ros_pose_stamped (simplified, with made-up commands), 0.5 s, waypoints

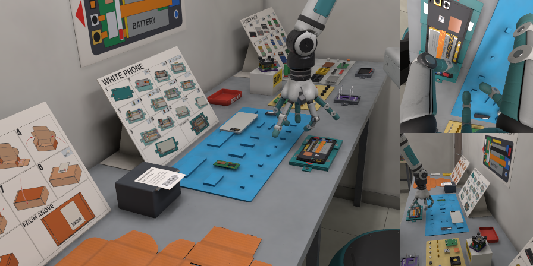R 441 123 64, 0 -1 -100, 59 -81 1, 55, tips 0 -35 137, 113 -36 129, 21 29 137, -20 29 137, -113 -36 129. Base. Camera 519 1361 576, 16 -90 -39, -99 -15 -6
pose: {position: {x: 0.4414, y: 0.1228, z: 0.0643}, orientation: {x: 0.951, y: 0.310, z: -0.002, w: 0.003}}
gripper: {position: 0.0547}
thumb: {thumb_x: 0.0000, thumb_y: -0.0354, thumb_z: 0.1367}
index: {index_x: 0.1127, index_y: -0.0362, index_z: 0.1293}
middle: {middle_x: 0.0207, middle_y: 0.0287, middle_z: 0.1367}
ring: {ring_x: -0.0204, ring_y: 0.0287, ring_z: 0.1368}
little: {little_x: -0.1126, little_y: -0.0364, little_z: 0.1291}
base: {forward: 0.0000, left: 0.0000, turn_left: 0.000}

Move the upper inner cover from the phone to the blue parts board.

pose: {position: {x: 0.4210, y: 0.2006, z: 0.0657}, orientation: {x: 0.999, y: -0.042, z: 0.000, w: 0.002}}
thumb: {thumb_x: 0.0000, thumb_y: -0.0355, thumb_z: 0.1367}
index: {index_x: 0.1122, index_y: -0.0362, index_z: 0.1297}
middle: {middle_x: 0.0212, middle_y: 0.0283, middle_z: 0.1370}
ring: {ring_x: -0.0203, ring_y: 0.0284, ring_z: 0.1369}
little: {little_x: -0.1127, little_y: -0.0364, little_z: 0.1290}
base: {forward: 0.0001, left: 0.0001, turn_left: 0.000}
